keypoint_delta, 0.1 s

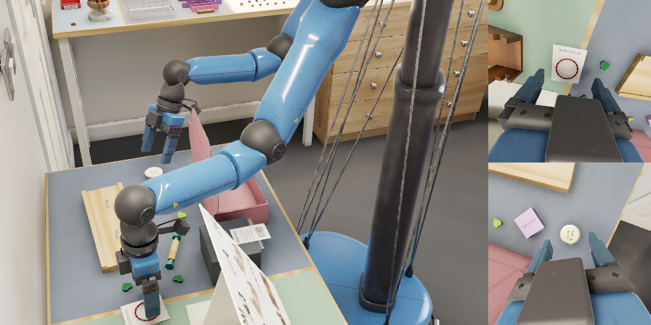R -236 847 1252, -28 91 -30, -73 0 69, 72. L -197 858 773, -2 100 0, -38 -1 92, 94. Base. Camera 914, 0 57 82, 100 0 0

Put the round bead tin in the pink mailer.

R494519490500499500500499500 L494525493504502497506500498 B500500500
